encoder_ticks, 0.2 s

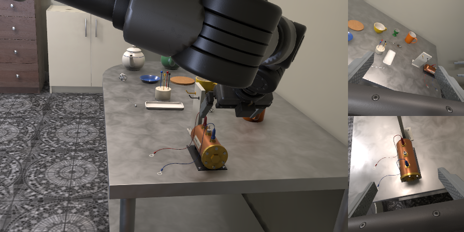R joints 70 44 -81 82 -45 13 -124, 631 -210 986, 25 66 -71, 93 -36 0, 110. L joints -13 63 47 137 -65 -6 -65, 454 424 1209, 84 -37 -40, -26 -92 30, 110. Torso joints 838. Camera 72 -834 1298, 51 78 -37, 85 -52 8
2847,2551,1123,2978,1532,2194,642,110,1901,2764,2584,3606,1308,1980,1304,110,838

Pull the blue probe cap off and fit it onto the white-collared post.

2839,2532,1119,2959,1541,2189,637,70,1902,2764,2583,3604,1309,1980,1303,110,838
